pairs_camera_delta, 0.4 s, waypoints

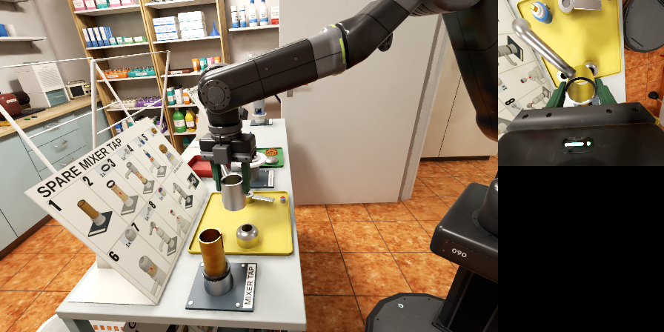R -37 46 577, 8 89 45, 96 6 -28, 55. Camera 1308, -8 -89 -45

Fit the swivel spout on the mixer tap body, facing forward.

position x=-15 y=+0 z=-33 rotation rx=+2.2 ry=+23.1 rz=+11.7 grip=-10
